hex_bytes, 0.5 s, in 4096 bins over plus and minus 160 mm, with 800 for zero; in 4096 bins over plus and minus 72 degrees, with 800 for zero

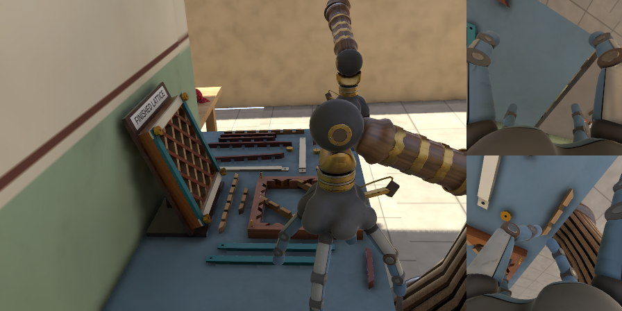R 328 632 1373, 0 100 0, 93 0 -37, 21, tips 0 -20 179, 144 0 160, 0 20 179, -146 0 157. L 136 543 642, 0 100 0, 89 0 -46, 195, tips 0 110 179, 110 0 179, 0 -110 179, -110 0 179. Base. Camera 713, -4 42 91, 100 9 0

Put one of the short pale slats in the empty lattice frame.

9968509DA8097FD699E4B800800800800800800800800800800800800800800800800800800000800800800800800800800800800800800800800800800
